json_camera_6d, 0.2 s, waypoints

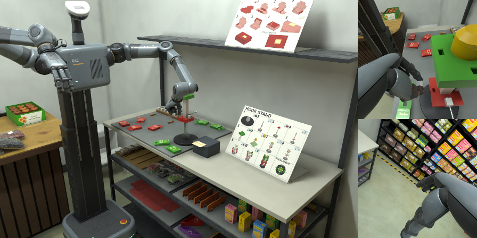R -461 -130 1177, 1 94 35, 67 25 -69, 96, tips 17 -13 122, 29 106 123, 6 107 125, -18 107 121. L -8 -34 1776, 35 71 61, 86 2 -51, 0, tips 17 -36 123, 25 -59 125, 6 -45 64, -14 -43 57. Base. Camera 806, -1 -94 -35
{"right": {"position": [-0.461, -0.130, 1.177], "rotation": [0.738, -0.246, 0.628, 0.675, 0.251, -0.694], "gripper": 0.096, "thumb": [0.017, -0.013, 0.122], "index": [0.029, 0.106, 0.123], "middle": [0.006, 0.107, 0.125], "ring": [-0.018, 0.107, 0.121]}, "left": {"position": [-0.008, -0.034, 1.776], "rotation": [0.379, -0.701, 0.604, 0.858, 0.022, -0.514], "gripper": 0.000, "thumb": [0.017, -0.036, 0.123], "index": [0.025, -0.059, 0.125], "middle": [0.006, -0.045, 0.064], "ring": [-0.014, -0.043, 0.057]}, "base": [0.000, 0.000, 0.000]}

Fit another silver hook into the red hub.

{"right": {"position": [-0.461, -0.129, 1.177], "rotation": [0.738, -0.246, 0.628, 0.675, 0.251, -0.694], "gripper": 0.096, "thumb": [0.017, -0.013, 0.122], "index": [0.029, 0.106, 0.124], "middle": [0.006, 0.107, 0.125], "ring": [-0.018, 0.107, 0.121]}, "left": {"position": [-0.001, -0.035, 1.782], "rotation": [0.368, -0.705, 0.606, 0.867, 0.024, -0.498], "gripper": 0.000, "thumb": [0.020, -0.051, 0.118], "index": [0.024, -0.043, 0.119], "middle": [0.006, -0.044, 0.064], "ring": [-0.013, -0.043, 0.057]}, "base": [0.000, 0.000, 0.000]}
